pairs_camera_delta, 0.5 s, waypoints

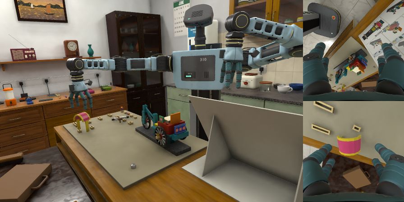R -378 26 1054, 7 97 23, 86 6 -51, 87, tips 19 -52 131, 19 52 131, -19 52 131, -19 -52 131. L 307 -73 767, -3 97 24, -18 24 -95, 112, tips 19 66 131, 19 -66 131, -19 -66 131, -19 66 131. Base. Camera 404, -6 -97 -23

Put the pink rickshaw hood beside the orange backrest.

R: position x=-12 y=+19 z=+11 rotation rx=+0.2 ry=-1.3 rz=+0.5 grip=+1 thumb thumb_x=+0 thumb_y=+0 thumb_z=+0 index index_x=+0 index_y=+0 index_z=+0 middle middle_x=+0 middle_y=+0 middle_z=+0 ring ring_x=+0 ring_y=+0 ring_z=+0 | L: position x=+0 y=+0 z=+0 thumb thumb_x=+0 thumb_y=+0 thumb_z=+0 index index_x=+0 index_y=+0 index_z=+0 middle middle_x=+0 middle_y=+0 middle_z=+0 ring ring_x=+0 ring_y=+0 ring_z=+0 | base forward=+0 left=+0 turn_left=+0.0
